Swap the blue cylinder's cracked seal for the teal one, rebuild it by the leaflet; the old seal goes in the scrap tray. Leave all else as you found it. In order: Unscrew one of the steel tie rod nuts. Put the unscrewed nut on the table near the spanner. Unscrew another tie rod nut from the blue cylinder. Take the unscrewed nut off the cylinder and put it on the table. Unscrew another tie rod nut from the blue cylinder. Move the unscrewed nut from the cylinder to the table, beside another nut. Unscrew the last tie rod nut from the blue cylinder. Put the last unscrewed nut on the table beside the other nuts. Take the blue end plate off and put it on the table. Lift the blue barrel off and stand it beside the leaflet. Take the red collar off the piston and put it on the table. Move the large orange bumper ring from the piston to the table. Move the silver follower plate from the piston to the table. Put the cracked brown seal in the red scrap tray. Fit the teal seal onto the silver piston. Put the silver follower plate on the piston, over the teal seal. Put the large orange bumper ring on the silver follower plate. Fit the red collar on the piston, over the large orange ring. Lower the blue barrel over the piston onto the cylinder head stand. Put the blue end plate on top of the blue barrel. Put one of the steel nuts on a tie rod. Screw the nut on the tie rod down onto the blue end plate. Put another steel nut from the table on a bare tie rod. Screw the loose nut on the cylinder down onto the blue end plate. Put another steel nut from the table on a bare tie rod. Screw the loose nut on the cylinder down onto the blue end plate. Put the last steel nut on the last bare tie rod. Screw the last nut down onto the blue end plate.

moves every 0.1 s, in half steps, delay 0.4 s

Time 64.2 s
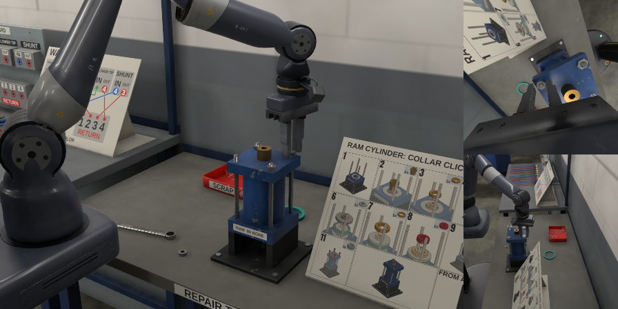C521 R532608529500600500421500439025e458513509

R500498498500606500500
R498500500500606500500
R498500500500608500500
R498498500500608500500
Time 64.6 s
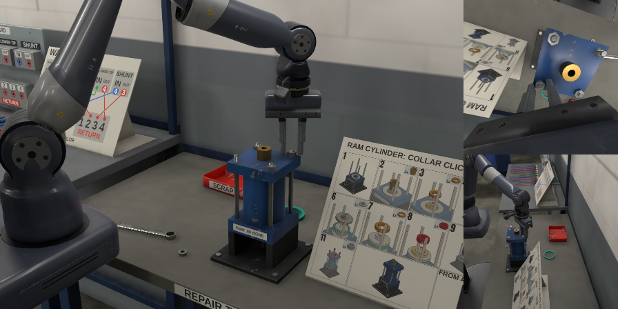C521 R532608529500600500401500514025e458513509

R498498498500606500500
R498498500502608500500
R498500500502608500500
R500500498500606500500
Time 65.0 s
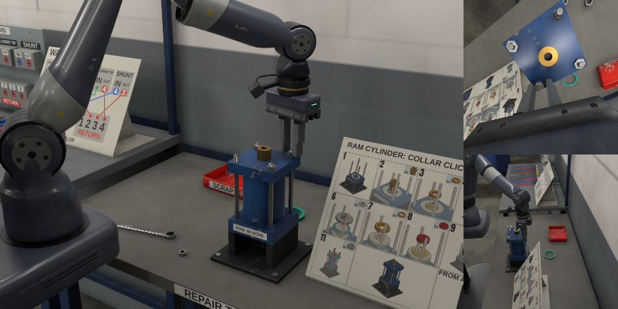C521 R532608529500600500442500581025e458513509

R500498498500606500500
R498498500500608500500
R498500500500606500500
R498500500500604500500
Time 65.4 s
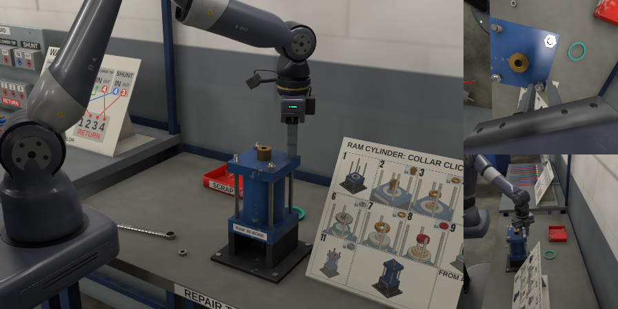C521 R532608529500600500519500598025e458513509

R500498500500608500500
R500498498500608500500
R498500498500606500500
R498500500500584500500
